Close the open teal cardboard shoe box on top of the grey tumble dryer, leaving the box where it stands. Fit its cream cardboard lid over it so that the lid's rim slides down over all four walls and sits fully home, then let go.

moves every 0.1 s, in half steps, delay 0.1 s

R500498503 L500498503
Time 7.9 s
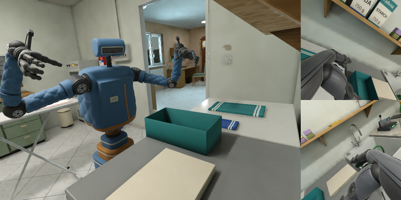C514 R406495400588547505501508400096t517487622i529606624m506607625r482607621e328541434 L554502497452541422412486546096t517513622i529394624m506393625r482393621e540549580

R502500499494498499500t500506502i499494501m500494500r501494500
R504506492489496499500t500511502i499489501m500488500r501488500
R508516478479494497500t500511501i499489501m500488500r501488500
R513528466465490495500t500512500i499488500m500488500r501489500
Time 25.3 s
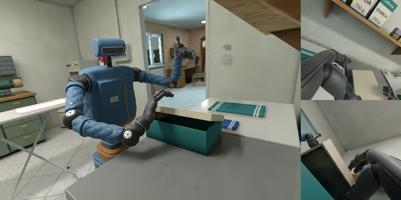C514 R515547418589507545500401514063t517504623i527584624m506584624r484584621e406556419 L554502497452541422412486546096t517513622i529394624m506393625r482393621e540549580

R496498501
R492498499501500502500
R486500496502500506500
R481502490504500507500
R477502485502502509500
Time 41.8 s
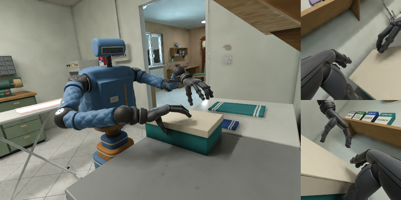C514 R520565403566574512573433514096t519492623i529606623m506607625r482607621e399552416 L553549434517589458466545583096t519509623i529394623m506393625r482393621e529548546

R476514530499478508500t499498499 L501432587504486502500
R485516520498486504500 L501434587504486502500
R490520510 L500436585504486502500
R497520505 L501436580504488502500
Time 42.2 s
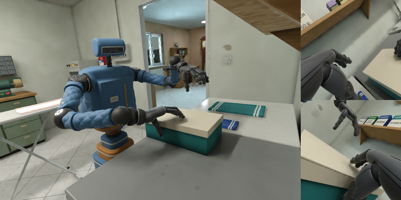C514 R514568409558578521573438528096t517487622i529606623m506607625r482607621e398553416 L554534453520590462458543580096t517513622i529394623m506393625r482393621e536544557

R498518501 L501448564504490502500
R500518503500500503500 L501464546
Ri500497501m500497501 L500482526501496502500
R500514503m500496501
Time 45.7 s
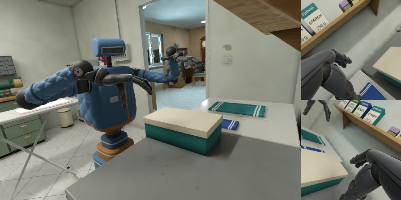C514 R484533396544590499590456498096t517487621i529605624m506607624r482607622e369525411 L554523467522591466451541577096t517513622i529394623m506393625r482393621e539538563

hold
hold
hold
hold
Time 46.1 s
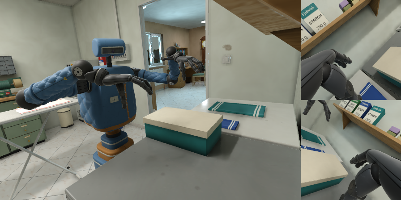C514 R484533396544590499590456498096t517487621i529605624m506607624r482607622e369525411 L554523467522591466451541577096t517513622i529394623m506393625r482393621e539538563

hold
hold
hold
hold
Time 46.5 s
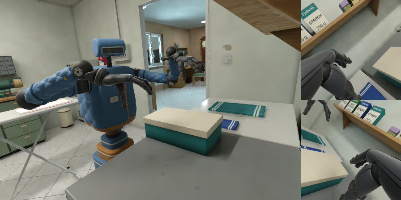C514 R484533396544590499590456498096t517487621i529605624m506607624r482607622e369525411 L554523467522591466451541577096t517513622i529394623m506393625r482393621e540538563

done
